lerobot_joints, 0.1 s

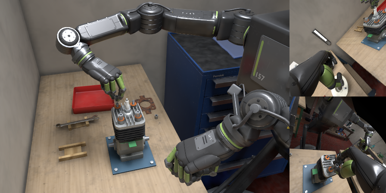R joints 95 34 -101 49 144 -109 -112, 496 -230 228, -15 17 -97, -66 72 22, 4, tips 15 36 123, 24 55 126, 6 57 125, -10 42 56, -22 41 51. L joints 100 54 -94 128 67 -68 57, 435 136 233, 0 0 -100, -92 39 0, 18, tips 17 -23 106, 17 -70 108, 6 -44 74, -10 -40 66, -21 -39 60. Torso joints 433. Base. Camera 666 440 706, -31 -76 -57, -93 38 0
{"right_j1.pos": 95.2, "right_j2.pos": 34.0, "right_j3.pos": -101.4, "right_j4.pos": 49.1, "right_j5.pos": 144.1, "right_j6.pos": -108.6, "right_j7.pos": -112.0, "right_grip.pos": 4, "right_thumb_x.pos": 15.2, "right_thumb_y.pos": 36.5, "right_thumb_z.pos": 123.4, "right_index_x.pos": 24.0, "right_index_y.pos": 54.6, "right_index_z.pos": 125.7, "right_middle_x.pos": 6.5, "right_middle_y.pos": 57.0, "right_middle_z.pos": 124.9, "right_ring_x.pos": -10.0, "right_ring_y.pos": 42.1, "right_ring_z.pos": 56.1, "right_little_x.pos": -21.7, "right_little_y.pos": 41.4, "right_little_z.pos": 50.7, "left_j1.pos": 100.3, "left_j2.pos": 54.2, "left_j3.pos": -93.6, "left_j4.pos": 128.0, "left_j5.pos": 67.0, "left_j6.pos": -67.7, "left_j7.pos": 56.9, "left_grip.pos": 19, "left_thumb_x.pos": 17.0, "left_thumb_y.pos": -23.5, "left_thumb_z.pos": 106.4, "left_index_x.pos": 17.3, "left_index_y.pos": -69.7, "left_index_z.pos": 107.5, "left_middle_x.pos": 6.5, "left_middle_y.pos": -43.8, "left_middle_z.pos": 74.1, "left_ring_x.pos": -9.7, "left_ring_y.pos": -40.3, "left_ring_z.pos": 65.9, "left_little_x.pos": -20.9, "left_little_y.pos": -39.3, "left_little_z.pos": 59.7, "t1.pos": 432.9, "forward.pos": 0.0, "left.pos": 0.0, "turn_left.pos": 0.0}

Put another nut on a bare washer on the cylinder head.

{"right_j1.pos": 94.7, "right_j2.pos": 34.0, "right_j3.pos": -101.3, "right_j4.pos": 48.9, "right_j5.pos": 143.9, "right_j6.pos": -108.3, "right_j7.pos": -112.4, "right_grip.pos": 0, "right_thumb_x.pos": 16.8, "right_thumb_y.pos": 47.7, "right_thumb_z.pos": 119.6, "right_index_x.pos": 22.0, "right_index_y.pos": 46.7, "right_index_z.pos": 122.7, "right_middle_x.pos": 6.0, "right_middle_y.pos": 51.4, "right_middle_z.pos": 121.8, "right_ring_x.pos": -10.6, "right_ring_y.pos": 41.6, "right_ring_z.pos": 56.7, "right_little_x.pos": -21.3, "right_little_y.pos": 41.4, "right_little_z.pos": 50.6, "left_j1.pos": 100.3, "left_j2.pos": 54.2, "left_j3.pos": -93.6, "left_j4.pos": 128.0, "left_j5.pos": 67.0, "left_j6.pos": -67.7, "left_j7.pos": 56.9, "left_grip.pos": 19, "left_thumb_x.pos": 17.2, "left_thumb_y.pos": -22.9, "left_thumb_z.pos": 106.5, "left_index_x.pos": 17.3, "left_index_y.pos": -69.8, "left_index_z.pos": 107.5, "left_middle_x.pos": 6.5, "left_middle_y.pos": -43.9, "left_middle_z.pos": 73.6, "left_ring_x.pos": -9.7, "left_ring_y.pos": -40.4, "left_ring_z.pos": 65.8, "left_little_x.pos": -20.7, "left_little_y.pos": -39.3, "left_little_z.pos": 59.7, "t1.pos": 432.9, "forward.pos": 0.0, "left.pos": -0.1, "turn_left.pos": 0.0}
